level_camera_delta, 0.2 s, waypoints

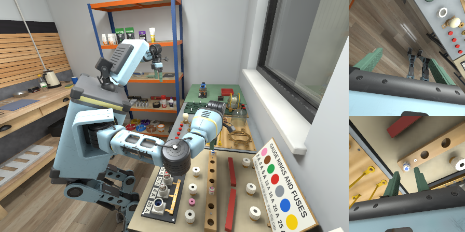R 171 525 645, 0 100 0, -51 0 -86, 34. L -137 305 1190, 0 100 0, 37 0 -93, 110. Base. Camera 1461, -3 47 88, 100 6 0

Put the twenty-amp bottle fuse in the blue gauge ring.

R501503499500500499500 L500500500 B500500500
